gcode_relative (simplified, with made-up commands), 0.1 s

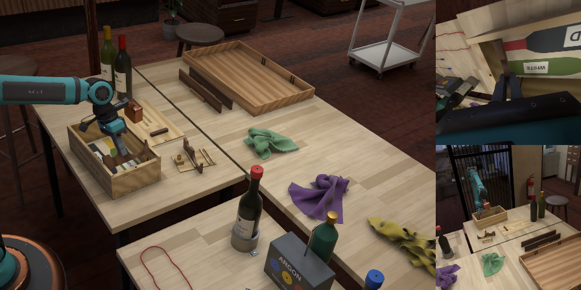R 507 -218 129, 10 -36 -93, 18 92 -34, 9. Base. Camera -231 -1166 1063, 64 48 -60, 64 -76 9

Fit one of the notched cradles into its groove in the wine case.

G91 G1 X0.3 Y0.5 Z-7.2 A0.0 B0.0 C0.0 S0.0
